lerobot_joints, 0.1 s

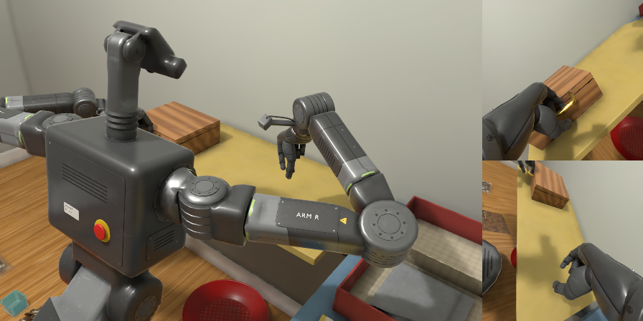R joints 106 73 -67 129 103 -79 12, 381 -220 163, -6 -6 -100, 67 74 -8, 17, tips 15 24 124, 15 70 125, 7 43 74, -10 40 66, -21 39 59. L joints 104 109 -97 141 73 -32 21, 388 314 75, 30 -19 -94, -89 31 -34, 12, tips 15 -28 124, 15 -66 125, 6 -43 68, -10 -41 60, -22 -40 54. Torso joints 168. Base. Camera -426 -638 733, 70 49 -52, 58 -81 3
{"right_j1.pos": 105.7, "right_j2.pos": 72.6, "right_j3.pos": -66.8, "right_j4.pos": 129.0, "right_j5.pos": 103.0, "right_j6.pos": -78.9, "right_j7.pos": 11.6, "right_grip.pos": 18, "right_thumb_x.pos": 15.2, "right_thumb_y.pos": 24.4, "right_thumb_z.pos": 124.3, "right_index_x.pos": 15.2, "right_index_y.pos": 69.8, "right_index_z.pos": 125.2, "right_middle_x.pos": 6.6, "right_middle_y.pos": 43.1, "right_middle_z.pos": 74.0, "right_ring_x.pos": -10.0, "right_ring_y.pos": 40.3, "right_ring_z.pos": 66.0, "right_little_x.pos": -21.4, "right_little_y.pos": 38.8, "right_little_z.pos": 59.4, "left_j1.pos": 103.9, "left_j2.pos": 109.0, "left_j3.pos": -96.6, "left_j4.pos": 140.9, "left_j5.pos": 73.1, "left_j6.pos": -32.2, "left_j7.pos": 21.0, "left_grip.pos": 12, "left_thumb_x.pos": 14.8, "left_thumb_y.pos": -27.7, "left_thumb_z.pos": 124.4, "left_index_x.pos": 15.0, "left_index_y.pos": -65.8, "left_index_z.pos": 125.2, "left_middle_x.pos": 6.5, "left_middle_y.pos": -43.1, "left_middle_z.pos": 68.2, "left_ring_x.pos": -9.9, "left_ring_y.pos": -41.2, "left_ring_z.pos": 59.9, "left_little_x.pos": -21.6, "left_little_y.pos": -39.8, "left_little_z.pos": 54.1, "t1.pos": 167.8, "forward.pos": 0.0, "left.pos": 0.0, "turn_left.pos": 0.0}

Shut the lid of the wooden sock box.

{"right_j1.pos": 105.6, "right_j2.pos": 72.6, "right_j3.pos": -66.9, "right_j4.pos": 129.0, "right_j5.pos": 103.0, "right_j6.pos": -78.8, "right_j7.pos": 11.6, "right_grip.pos": 18, "right_thumb_x.pos": 15.2, "right_thumb_y.pos": 24.5, "right_thumb_z.pos": 124.3, "right_index_x.pos": 15.2, "right_index_y.pos": 69.3, "right_index_z.pos": 125.1, "right_middle_x.pos": 6.6, "right_middle_y.pos": 43.2, "right_middle_z.pos": 74.2, "right_ring_x.pos": -10.0, "right_ring_y.pos": 40.4, "right_ring_z.pos": 66.1, "right_little_x.pos": -20.9, "right_little_y.pos": 39.0, "right_little_z.pos": 59.2, "left_j1.pos": 105.9, "left_j2.pos": 111.0, "left_j3.pos": -92.4, "left_j4.pos": 141.3, "left_j5.pos": 81.0, "left_j6.pos": -36.3, "left_j7.pos": 16.6, "left_grip.pos": 14, "left_thumb_x.pos": 14.8, "left_thumb_y.pos": -27.1, "left_thumb_z.pos": 124.4, "left_index_x.pos": 14.9, "left_index_y.pos": -66.9, "left_index_z.pos": 125.6, "left_middle_x.pos": 6.4, "left_middle_y.pos": -43.7, "left_middle_z.pos": 72.5, "left_ring_x.pos": -9.9, "left_ring_y.pos": -40.4, "left_ring_z.pos": 65.6, "left_little_x.pos": -21.2, "left_little_y.pos": -38.4, "left_little_z.pos": 57.9, "t1.pos": 168.3, "forward.pos": 0.0, "left.pos": -0.1, "turn_left.pos": 0.0}
